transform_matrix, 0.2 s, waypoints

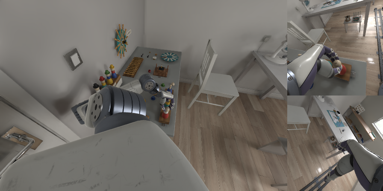R 621 65 1241, 0 0 -100, 100 0 0, 96, tips 15 -12 123, 21 106 124, 4 106 125, -13 107 122, -28 104 102. L 335 383 897, 2 -30 -96, -100 -4 -1, 21, tips 16 -28 124, 24 -65 125, 6 -64 125, -11 -43 56, -22 -41 51. Base. Head 71 48. Camera 75 73 1436, 22 63 -75, 94 -33 0
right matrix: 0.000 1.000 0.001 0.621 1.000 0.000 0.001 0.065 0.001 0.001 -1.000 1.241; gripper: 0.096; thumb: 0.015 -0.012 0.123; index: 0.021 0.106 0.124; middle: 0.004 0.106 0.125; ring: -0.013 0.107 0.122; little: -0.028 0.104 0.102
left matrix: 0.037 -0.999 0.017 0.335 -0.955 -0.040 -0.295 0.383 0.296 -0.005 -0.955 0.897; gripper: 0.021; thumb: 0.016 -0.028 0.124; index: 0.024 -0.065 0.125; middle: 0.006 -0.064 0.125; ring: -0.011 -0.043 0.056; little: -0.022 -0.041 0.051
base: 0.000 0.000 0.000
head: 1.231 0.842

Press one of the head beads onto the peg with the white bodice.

right matrix: -0.001 1.000 0.000 0.621 1.000 0.001 0.000 0.066 0.000 0.000 -1.000 1.240
left matrix: 0.041 -0.999 0.008 0.334 -0.955 -0.041 -0.295 0.383 0.295 0.004 -0.956 0.881; gripper: 0.006; thumb: 0.018 -0.065 0.107; index: 0.021 -0.046 0.118; middle: 0.005 -0.046 0.117; ring: -0.010 -0.042 0.056; little: -0.022 -0.041 0.052
